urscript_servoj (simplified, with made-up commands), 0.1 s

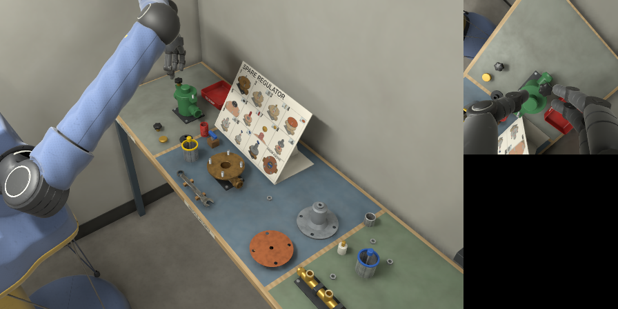R joints 122 1 -119 75 -71 38 134, 848 124 201, 0 0 -100, 88 47 0, 43, tips 0 -33 176, 15 32 178, -15 32 178. Torso joints 566. Base. Camera -140 -1196 1233, 51 52 -68, 70 -72 -2
servoj([2.1226, 0.0096, -2.0786, 1.3079, -1.2365, 0.6590, 2.3470])
rq_move(184)
set_thumb([0.000, -0.033, 0.176])
set_index([0.015, 0.032, 0.178])
set_middle([-0.015, 0.032, 0.178])
set_torso([0.566])
set_base([0.000, 0.000, 0.0000])

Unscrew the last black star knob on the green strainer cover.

servoj([2.0969, 0.0004, -2.0673, 1.2688, -1.2561, 0.6434, 2.4698])
rq_move(183)
set_base([0.000, 0.000, -0.0002])
